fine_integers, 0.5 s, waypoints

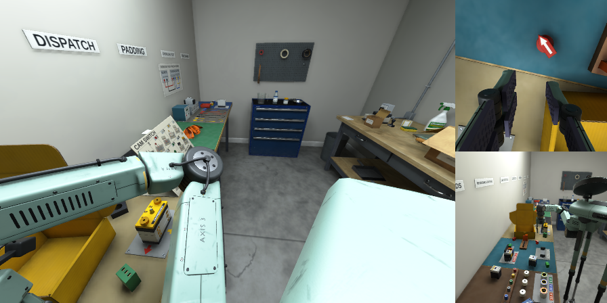R 521 97 129, 0 0 -100, 67 74 0, 32. Base. Camera 215 -68 525, 57 -65 -50, -75 -66 0
52128,9733,12904,11273,29303,-72,3216,0,0,0

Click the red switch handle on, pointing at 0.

50862,13590,8247,1709,31375,30,3164,-12,5,0
